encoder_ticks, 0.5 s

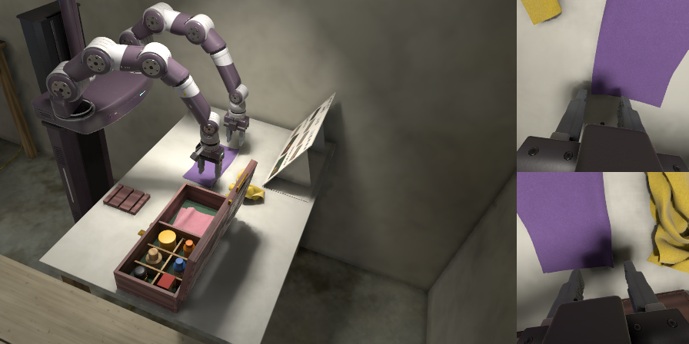R joints -18 50 26 71 0 32 -71, 503 -44 65, 1 0 -100, 100 0 1, 58. L joints 0 44 35 70 0 30 -90, 507 193 62, 1 0 -100, -100 0 -1, 44. Torso joints 766. Base. Camera 972 -1059 1060, -20 73 -66, 93 35 11
1840,2616,2338,2861,2045,2414,1235,58,2053,2548,2444,2845,2046,2394,1021,44,766,0,0,2048

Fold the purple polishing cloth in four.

1808,2588,2333,2875,2047,2437,1437,58,2093,2471,2460,2909,2047,2394,980,44,766,0,0,2048
